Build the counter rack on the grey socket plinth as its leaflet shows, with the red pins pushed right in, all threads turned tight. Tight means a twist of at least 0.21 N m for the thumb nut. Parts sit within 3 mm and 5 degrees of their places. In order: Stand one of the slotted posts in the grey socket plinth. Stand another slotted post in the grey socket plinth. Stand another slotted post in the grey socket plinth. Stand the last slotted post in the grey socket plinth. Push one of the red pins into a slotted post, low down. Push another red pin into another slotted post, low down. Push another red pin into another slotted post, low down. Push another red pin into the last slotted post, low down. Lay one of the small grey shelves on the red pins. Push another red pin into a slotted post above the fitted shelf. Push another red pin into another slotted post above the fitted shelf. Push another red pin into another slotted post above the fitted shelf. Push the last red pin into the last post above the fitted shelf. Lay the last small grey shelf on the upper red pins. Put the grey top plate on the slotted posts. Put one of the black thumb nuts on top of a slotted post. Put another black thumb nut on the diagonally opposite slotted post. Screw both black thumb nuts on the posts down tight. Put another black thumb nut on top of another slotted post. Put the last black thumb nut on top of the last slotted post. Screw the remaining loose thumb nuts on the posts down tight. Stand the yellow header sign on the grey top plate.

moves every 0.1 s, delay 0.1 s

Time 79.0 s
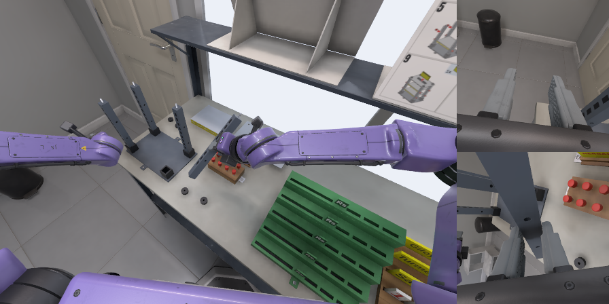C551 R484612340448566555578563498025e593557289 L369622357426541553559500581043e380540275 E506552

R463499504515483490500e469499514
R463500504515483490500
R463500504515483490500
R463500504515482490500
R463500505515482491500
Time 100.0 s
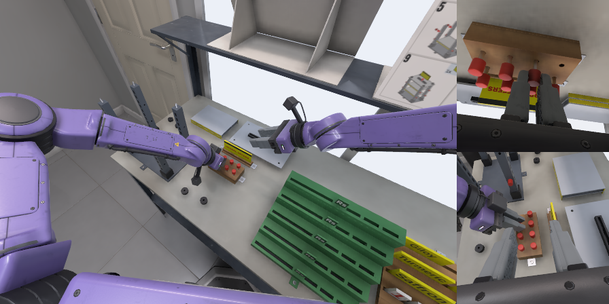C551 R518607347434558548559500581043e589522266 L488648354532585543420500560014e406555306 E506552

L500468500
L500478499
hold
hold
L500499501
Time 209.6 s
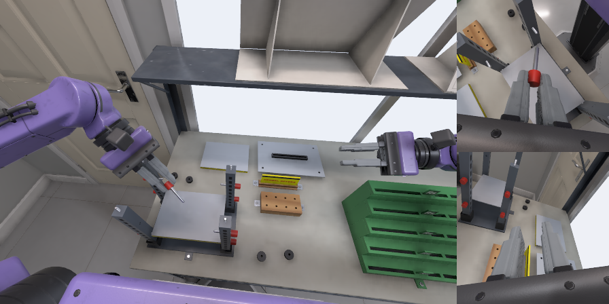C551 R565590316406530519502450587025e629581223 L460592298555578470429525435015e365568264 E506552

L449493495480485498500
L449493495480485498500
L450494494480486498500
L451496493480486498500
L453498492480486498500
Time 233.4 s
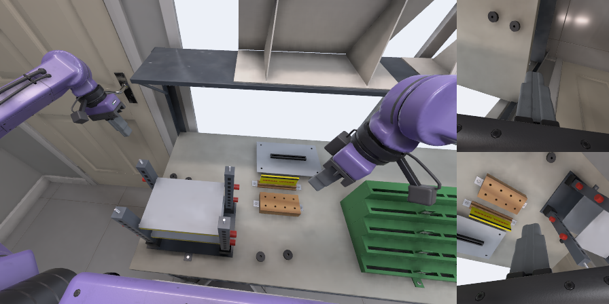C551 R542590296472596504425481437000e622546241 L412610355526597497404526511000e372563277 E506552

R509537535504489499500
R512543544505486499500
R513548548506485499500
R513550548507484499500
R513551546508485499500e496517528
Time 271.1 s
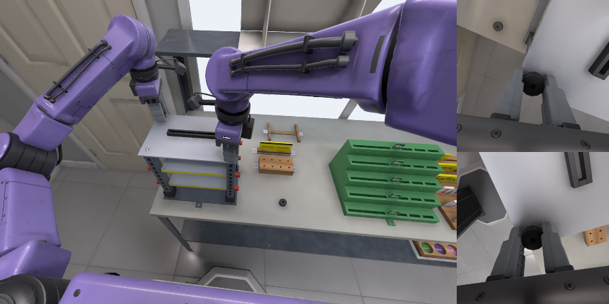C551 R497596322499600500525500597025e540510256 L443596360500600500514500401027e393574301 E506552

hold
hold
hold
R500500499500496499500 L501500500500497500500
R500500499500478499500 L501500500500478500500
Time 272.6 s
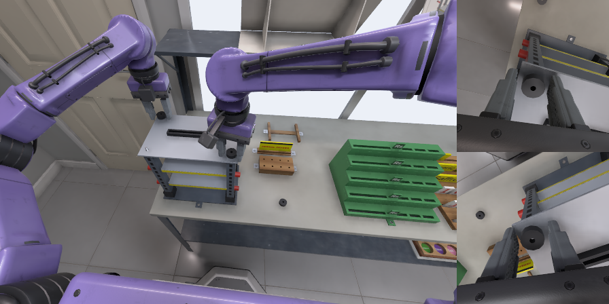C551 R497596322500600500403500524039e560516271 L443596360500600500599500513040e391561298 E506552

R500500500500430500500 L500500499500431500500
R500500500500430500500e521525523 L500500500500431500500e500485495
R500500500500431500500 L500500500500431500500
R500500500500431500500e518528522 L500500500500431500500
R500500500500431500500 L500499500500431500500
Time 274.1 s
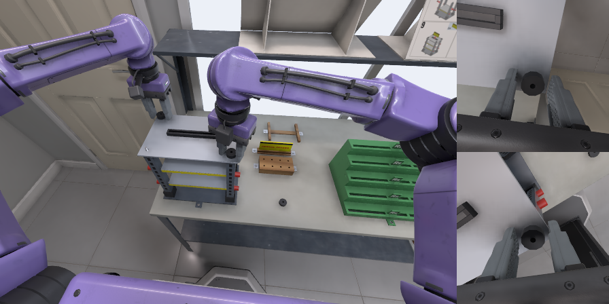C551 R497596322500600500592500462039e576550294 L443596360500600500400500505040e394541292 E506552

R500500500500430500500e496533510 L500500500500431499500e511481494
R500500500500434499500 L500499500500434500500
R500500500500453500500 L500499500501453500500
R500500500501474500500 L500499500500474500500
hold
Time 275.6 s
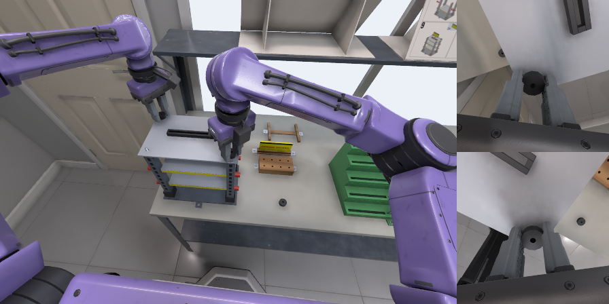C551 R497596322500600501584500555026e575562298 L443596360500600500438500421027e398533289 E506552

R501500500500570500500 L500500500500570500500
R501500499500572500500e502469490 L500500500500572500500e488522508
R500500499500572500500 L500500500500572500500
R500500499500571500500e498470488 L500500500500571501500e491521507
R500500500500571500500 L500500500500571501500
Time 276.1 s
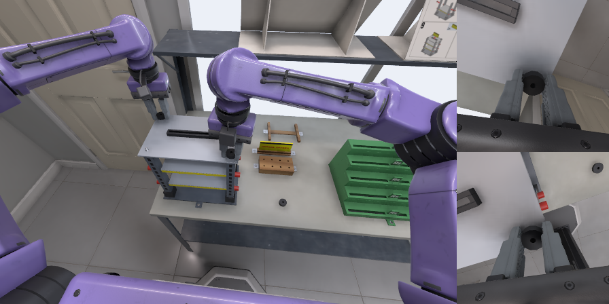C551 R497596322500600501593500464025e577550294 L443596360500600500400500505027e394541292 E506552

R500500500500572500500e496470486 L500500499500572501500
R500500500500572501500 L499500500500572501500
R500500500500572501500e493471484 L499500500500572500500e495519506
R500500500500572501500 L499500500500572500500
R500500500499572500500e489472482 L500500500500572500500e496520506
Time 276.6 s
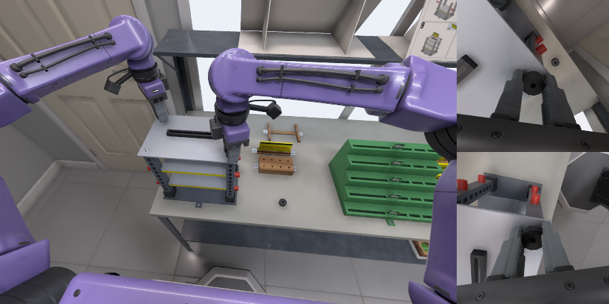C551 R497596322500600501518501402025e574537288 L443596360500600500452500588027e391548294 E506552

R500500500500572500500 L500500500500572501500
R500500500500571500500e485473481 L500500500500572500500
R500500500500571500500 L500500500500572500500
R500500500500572500500 L500500500500572500500e498519505
R500500500500572500500e479475477 L500500500500572500500
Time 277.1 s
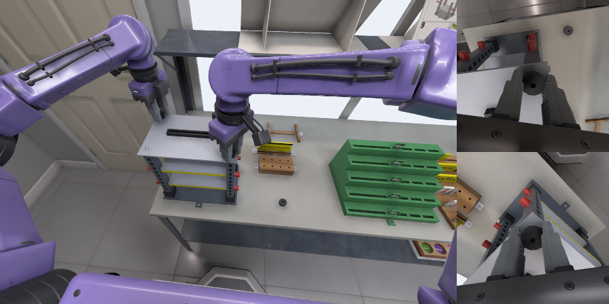C551 R497596322500600501425500434025e569525280 L443596360500600500550500586027e390555296 E506552

R500500500500572500500 L500500500500572500500
R500500500500571501500 L500500500500571500500
R500500500500572501500e474481476 L500500500500571500500e501517505
R500500500500572501500 L500500500500572500500
R500500500500572500500 L500500500500572500500
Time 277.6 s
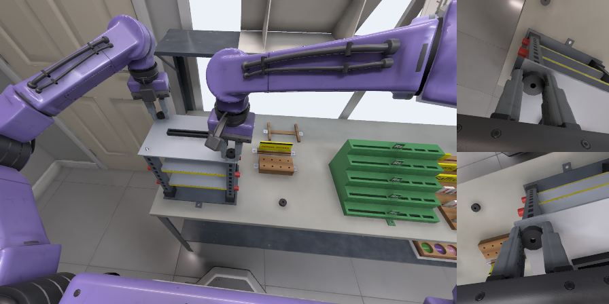C551 R497596322500600500405500530025e559515270 L443596360500600500600500502027e390562298 E506552

R500500500500571500500e470488476 L500500500500572500500e503519505
R500500500500571500500 L501500500500572500500
R500500500500572500500 L501500500500572500500
R500500500500572500500 L501500500500572500500e506519506
R500500500500568500500 L500500500500568500500
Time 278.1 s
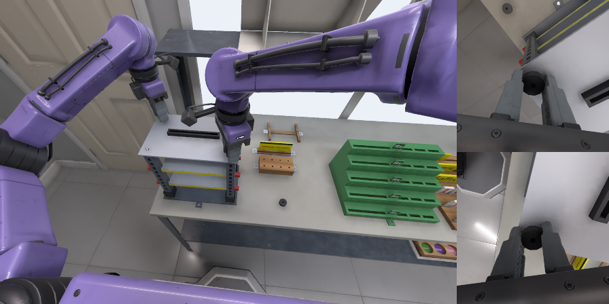C551 R497596322500600500476500597025e546511260 L443596360500600500553500415027e392570300 E506552

R500500500500549500500 L500500500501549500500
hold
R501500499500509500500 L500500500500509500500
L501500500
hold
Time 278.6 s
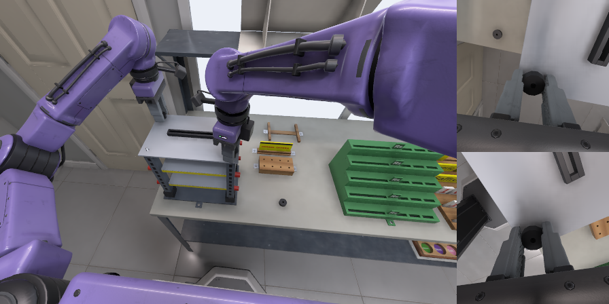C551 R497597322500600501539500592025e537510255 L443596360500600500493500400027e393575302 E506552

hold
hold
R500500500500500500514 L500500500500500500513
hold
hold
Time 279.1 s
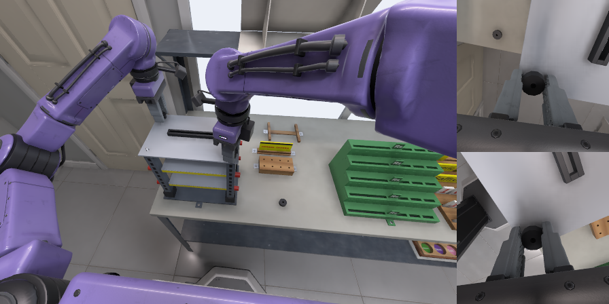C551 R497597322500600501539500592025e538510254 L443596360500600500493500400041e393575302 E506552

hold
R500500500500496500500e505501503 L500500499500496500500
R500500500500477500500e513501509 L500500499500477500500
R500500500500455500500 L500500500500455500500
R501499500500438500500 L501499500501438500500
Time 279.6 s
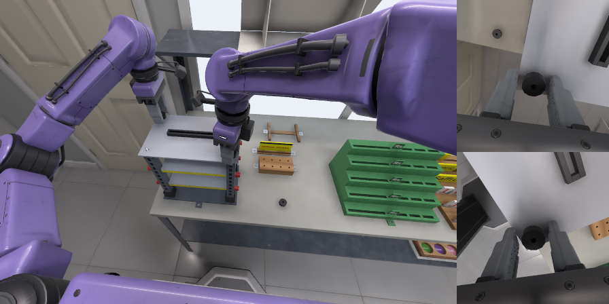C551 R497596322500600501534500594039e539510255 L443596360500600500498500400040e393574302 E506552

R501500500500431500500e532504523 L501500500501431500500e495483495
R500500500500429500500 L501500500501429500500
R500500500500429500500 L500500500500429500500
R500500500500429500500e532512525 L500500500500429500500e497483495
R500500500501429500500 L500499500500429500500
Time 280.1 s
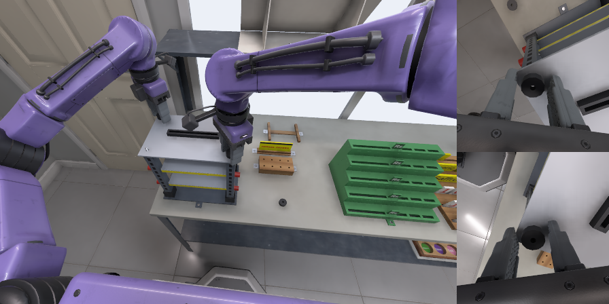C551 R497597322500600500444500583039e551512264 L443596360500600500580500440040e391567300 E506552

R501500500501429500500e531518526 L500499500500428500500
R500500500500429500500 L500499500500428500500
R501500500500429500500 L500499500500428500500e499485495
R500500500500429500500 L500500500501429500500
R500500500500429500500e523525523 L500500500501429500500
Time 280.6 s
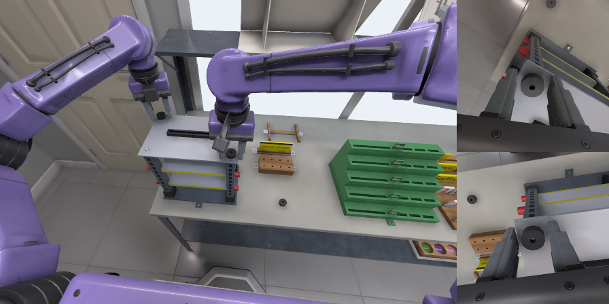C551 R497596322500600500400500495039e563519274 L443596360500600500593500537040e390560298 E506552

R500500500500429500500 L500500500500429500500
R501500500501429500500e519529523 L500499500500429499500
R500499500501429500500 L500499500500429500500e502484495
R500500500501429500500 L500499500500429500500
R500500500500429499500e511529519 L500500499500429500500
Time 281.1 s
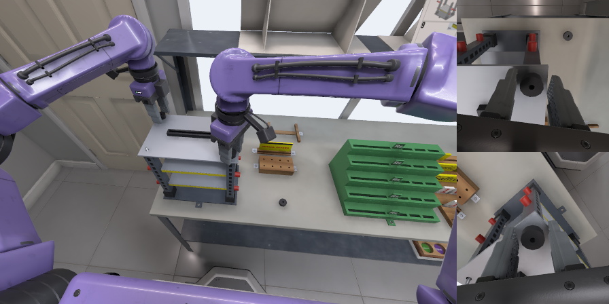C551 R497596322499600500452500412039e572529283 L443596360500600500518500598040e391553295 E506552

R500500500500430499500 L499500500500428500500
R500500500500429500500e508531517 L500500500500428500500e504483495
R500500500500429500500 L500500500500428500500
R500501500500429500500e506533515 L500499500500429500500e505485495
R500500500501429500500 L500499500500429500500
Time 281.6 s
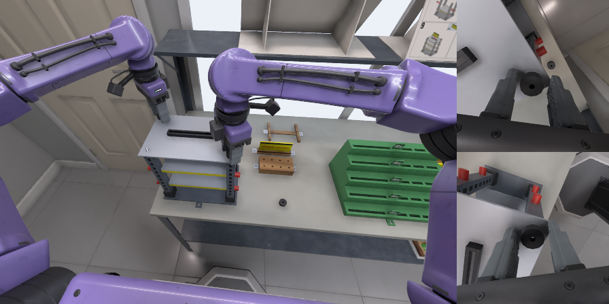C551 R497596322500600500549500413039e576542291 L443596360500600500425500567040e392546293 E506552

R500501500501429500500e503534513 L500499500500429500500
R500500500501429500500 L500500499500429500500
R501500500500429500500e498534511 L500500499501429500500e509481493
R500500500500429499500 L500500500501428500500
R500500500500433499500e495532509 L500499500501432500500e510482494
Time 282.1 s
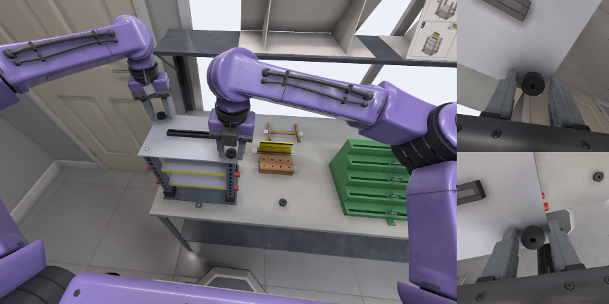C551 R497596322500600500600500496039e577554296 L443596360500600500404500472040e396538291 E506552

R500501500500452500500 L500499500500451500500
R500500500500474500500 L499499500500473500500
hold
L500500500
hold
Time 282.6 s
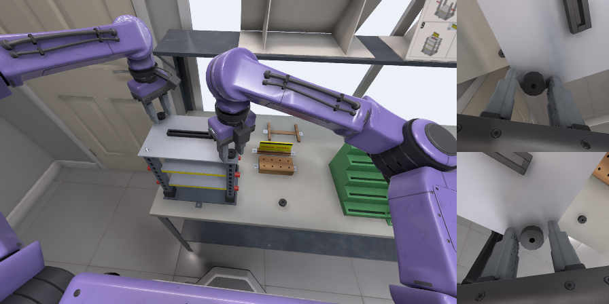C551 R497597322500600500583500555039e575563298 L443596360500600500440500420040e399533289 E506552

R500500500500500500461 L500500500500501500460
hold
hold
hold
R500500500500504500500 L500500500500503500500
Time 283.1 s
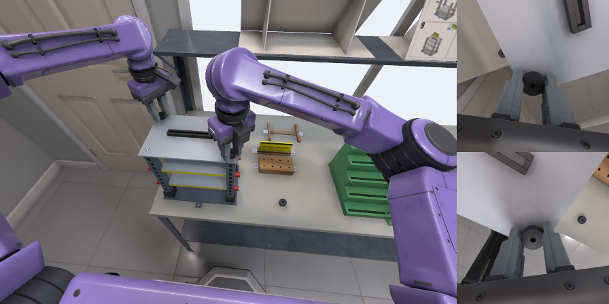C551 R497596322500600500583500556027e575563298 L443596360500600500440500420027e399533289 E506552

R500500499500521500500 L500500500500521500500
R500500499500542500500 L501500500500543500500
R500500500500559500500e504474492 L500500499500560500500e488518505
R500500500500566500500 L500500499500566500500
R500500500500568500500e502472490 L500500500500567500500e488522507
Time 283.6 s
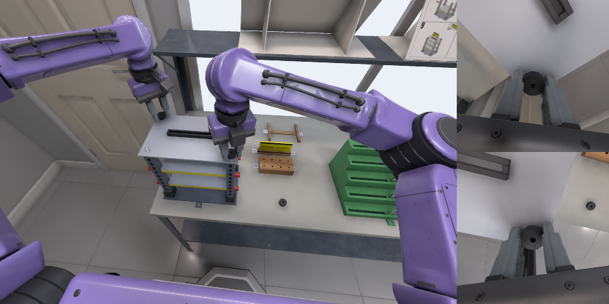C551 R497596322500600500597500522027e576558297 L443596360500600500415500447027e397535290 E506552

R500500500500568500500 L500500500499567500500
R501500500500568500500e500471489 L500500500499568500500
R501500500500568500500 L500500500500568500500e493519507
R500500500500568500500 L500500500500568500500
R500500500500568500500e495471486 L500500500500568500500
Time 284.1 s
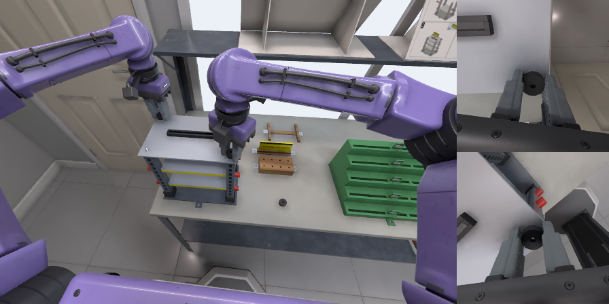C551 R497597322500600500573500432027e576546292 L443596360500600500408500540027e393544293 E506552

R500500500500568500500 L500500500500568500500
R500500500500568500500 L500500500500568500500e496518506
R500500500500567500500 L500500500500568501500
R500500500500567500500e489474483 L499500500500568501500
R500500500500568500500 L499500500500568500500
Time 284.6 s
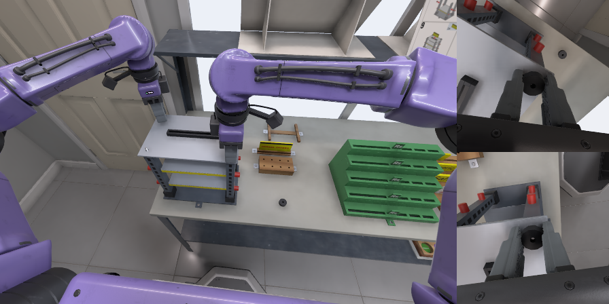C551 R497597322500600500485500401027e573533286 L443596360500600500481500598027e391551295 E506552

R500500500500568500500 L499500500500568500500e497517504
R500500500500568500500 L500500500500568500500
R500500500500568500500e482477479 L500500500500568500500e499518505
R500500500500568500500 L500500500500568500500
R500500500500568500500 L500500500500568500500
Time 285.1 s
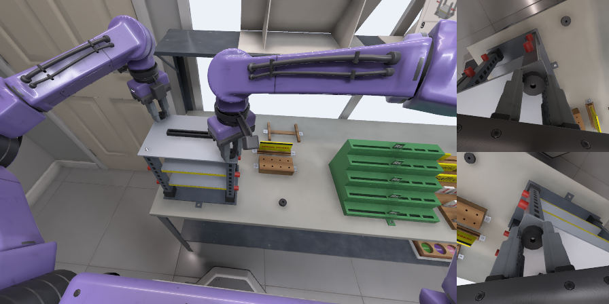C551 R497596322500600500410500456026e566522278 L443596360500600500570500571027e390557297 E506552

R500500500500568500500e477480478 L500500501500568500500e501517505
R500500500500568500500 L500500501500568500500
R500500500500567500500 L500500501500568500500
R500500501500567500500e472486477 L500500501500568500500e502518505
R500500501500568500500 L500500501500568500500
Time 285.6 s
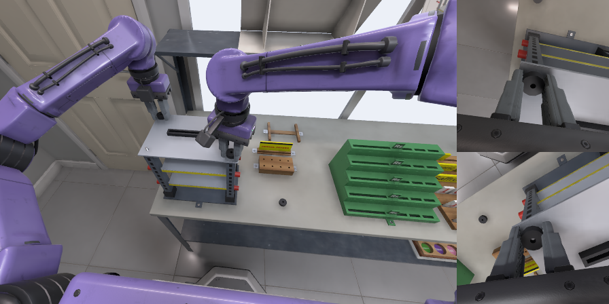C551 R497597322500600500413500549026e557514269 L443596360500600500599500483027e390564299 E506552

R500500500500565500500 L501500501500565500500
R500500500500547500500 L500500500500547500500
L500500500500526500500
R501500500500510499500 L500500500500509500500
hold
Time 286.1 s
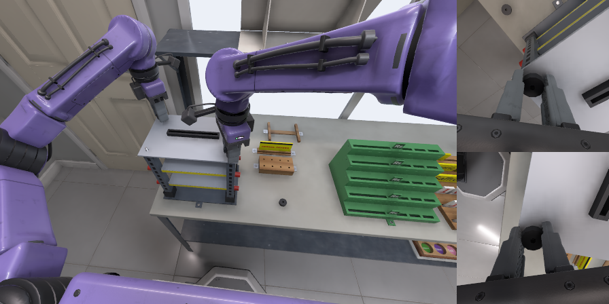C551 R497597322499600500472500596025e547511261 L443596360500600500558500418026e391569300 E506552

hold
R501500500500501500500
L500500500500509500500
L500500500500523500500e501509501
L500500500500529500500
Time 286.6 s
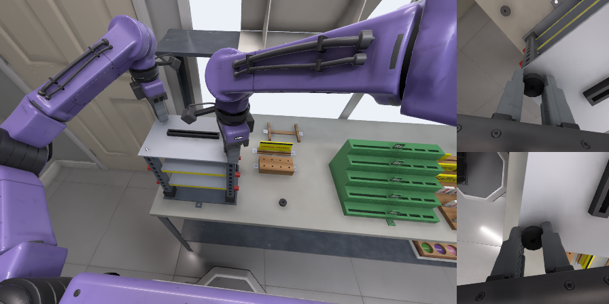C551 R497597322500600500474500597025e546511261 L443596360500600500556500417025e391569300 E506552

L500500500500523500500
hold
hold
hold
hold
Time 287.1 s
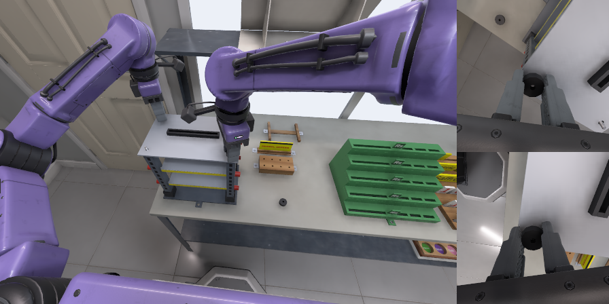C551 R497596322500600500474500597025e546511261 L443595360500600500533500406025e392571301 E506552

R500500500500500500518 L500500500500501500518
hold
hold
L500500500
R501491500e504497499 L500495500
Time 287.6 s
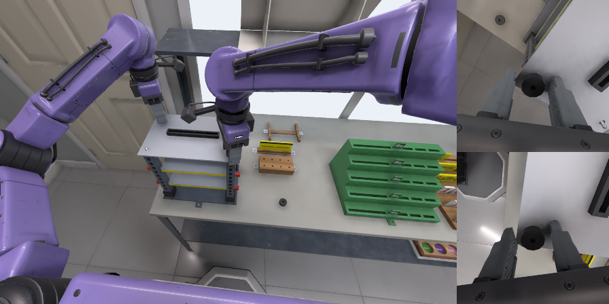C551 R497596322500600500474500597043e546511260 L443596360500600500532500405043e392571301 E506552

R502477500e507495496 L500485500
R512471501500496501500e518493494 L500477500
R530479502499490504500e534495496 L501475499
R545499502498484506500e547499502 L501480499
R552521502497481506500e552505509 L502487500
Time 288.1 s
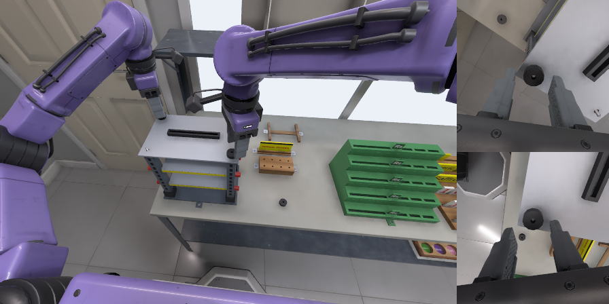C551 R503589322498600500468499595043e552509259 L443589360501600500532500405043e393568301 E506552

R549538500496481506500
R543549498496482505500 L500499501
R538554496496483504504
R535556494497484503500
R535557494497485503500e529522521
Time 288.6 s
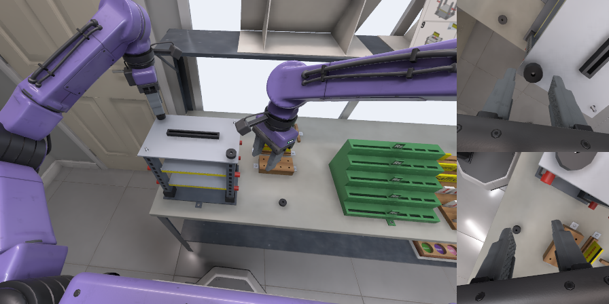C551 R521606322491599493445501583047e570513264 L443587360500600500532500405043e393566301 E506552

R535557494497485503500e529525522
R536557495497486504500
R536557495497485504500
R536556495497486504500
R535555495497485504500e526533519
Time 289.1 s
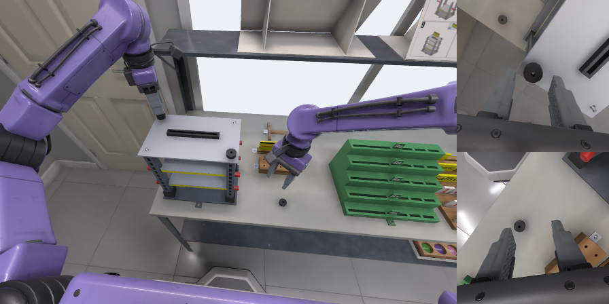C551 R536629319487598486428501570047e582523273 L443587360500600500532500405043e393566301 E506552

R532549496498487503500e523532516
R526541496498489502500
R518529497499493501500
hold
hold
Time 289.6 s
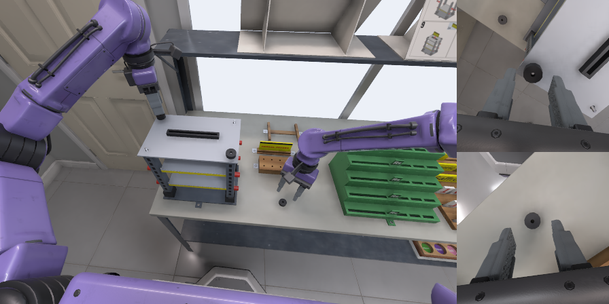C551 R547647318486597480418500557047e590535279 L443587360500600500532500405043e393566301 E506552

hold
R500500500500500500500
hold
R500502500
R499510499
R499521498
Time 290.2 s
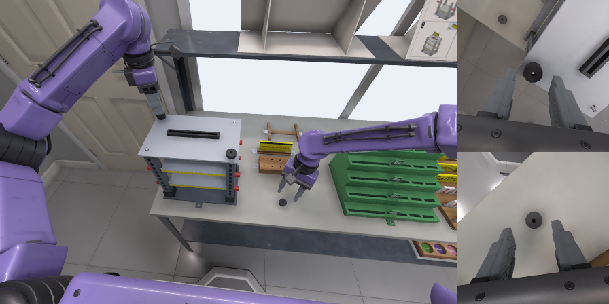C551 R547648318486597480418500557047e591536280 L443587360500600500532500405043e393566301 E506552

R498532497499500501500
R498536497
R498533498e497521514
R499526498e498515510
R499516498e499510506
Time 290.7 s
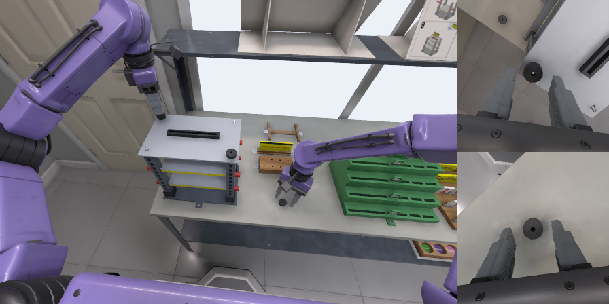C551 R547659317486597479418500557047e589543285 L443587360500600500532500405043e393566301 E506552

Re499504503
hold
R500500500501500500460
R500500500500500500460
R500500500500500500473
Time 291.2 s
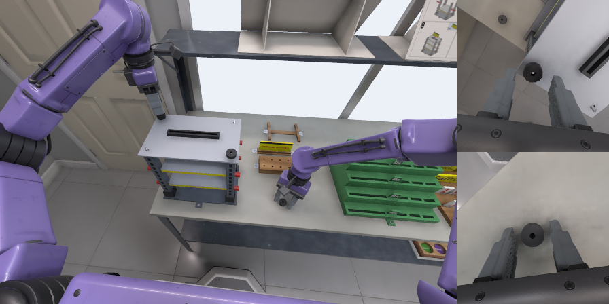C551 R546663317486597480418500557027e589545287 L443587360500600500532500405043e393566301 E506552

hold
R500498500
R500491500
R500483500
R500479500
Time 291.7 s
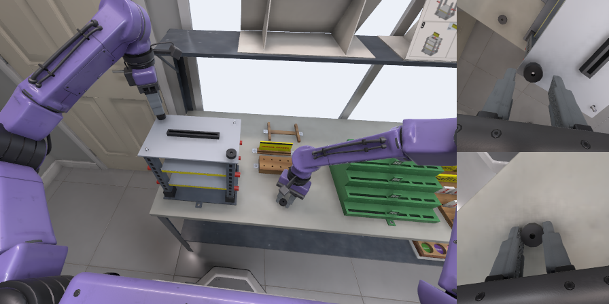C551 R546662317486597480418500557027e589545287 L443587360500600500532500405043e393566301 E506552

R500480499
R500486499
hold
hold
hold
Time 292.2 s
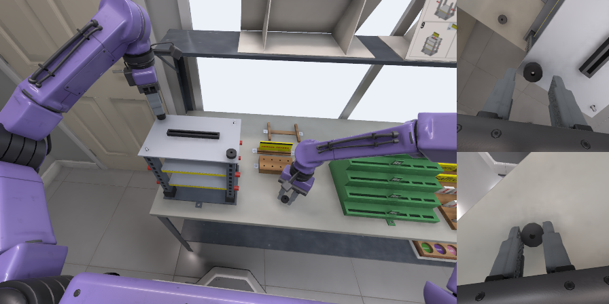C551 R546656317486597480418500557027e590540284 L443587360500600500532500405043e393566301 E506552

L499498502500495500504
L497496504499488499500
L496495507498482498500
L495495508498478497500
L494496509497476497500
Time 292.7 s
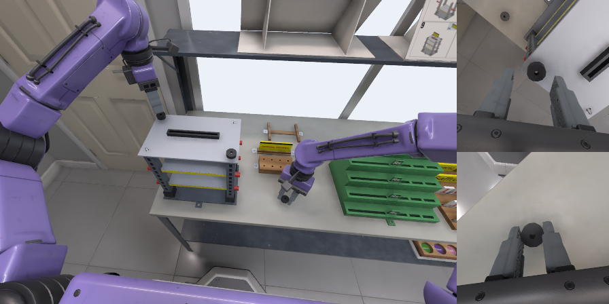C551 R546656317486597480418500557027e590540284 L442586361502600499544498410047e394564301 E506552

L493496508497475497500
L493497508497475497500
L493499507498476497500
L493501507498476496500
L493503507497476496500
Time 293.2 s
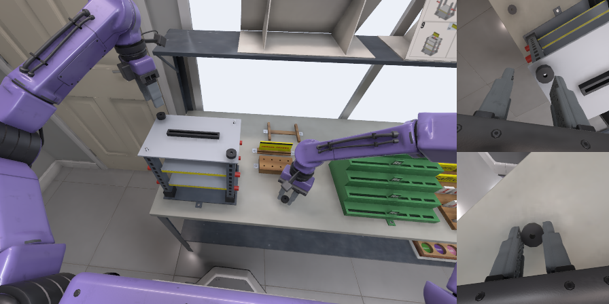C551 R546656317486597480418500557027e590540284 L440585365507600496572492431047e394561301 E506552

L493504508497475496500
L493505508496475497500
L493506508496475497500
L494508508496476497500
L495509509496476497500
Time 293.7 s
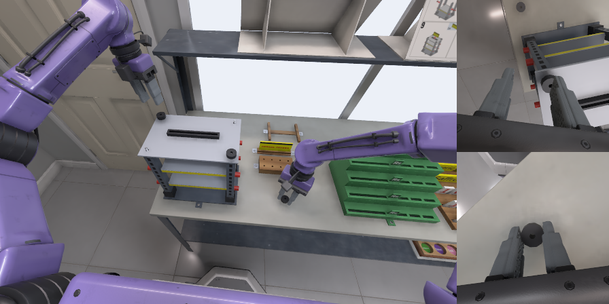C551 R546656317486597480418500557027e590540284 L437587368514599494591485461047e393560300 E506552

L495511509496476497500
L496512510495475497500
L497514510495476497500
L498515510495476497500
L499516510495476498500
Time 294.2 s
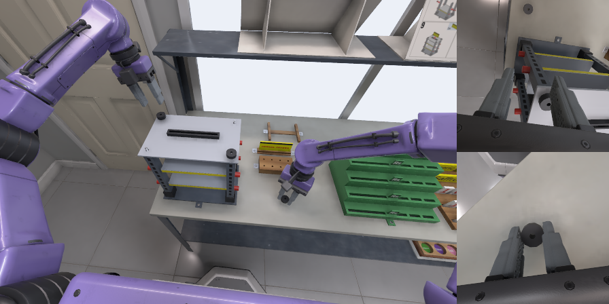C551 R546656317486597480418500557027e590540284 L435592372520598493598479496047e394561300 E506552

L499518510495476498500
L499519510494476498500e502508502
L499521510494476497500e502510504
L500522510494476497500
L501524510494476497500
